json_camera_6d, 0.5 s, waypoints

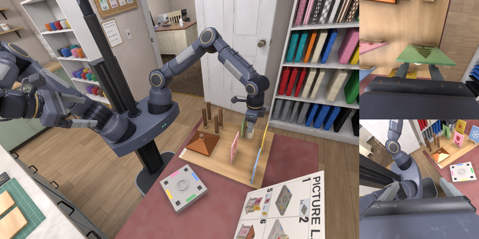R -310 -28 534, 58 5 82, 59 66 -46, 110. L 351 33 783, 18 75 63, 51 -62 59, 52. Base. Camera 663, -18 -75 -63
{"right": {"position": [-0.310, -0.028, 0.534], "rotation": [0.566, -0.747, -0.349, 0.591, 0.662, -0.461], "gripper": 0.110}, "left": {"position": [0.351, 0.033, 0.783], "rotation": [-0.839, -0.215, 0.500, 0.512, -0.622, 0.592], "gripper": 0.052}, "base": [0.000, 0.000, 0.000]}

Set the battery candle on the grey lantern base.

{"right": {"position": [-0.310, -0.028, 0.534], "rotation": [0.566, -0.747, -0.349, 0.591, 0.662, -0.461], "gripper": 0.110}, "left": {"position": [0.359, 0.067, 0.812], "rotation": [-0.840, -0.217, 0.498, 0.512, -0.622, 0.593], "gripper": 0.052}, "base": [0.000, 0.000, 0.000]}
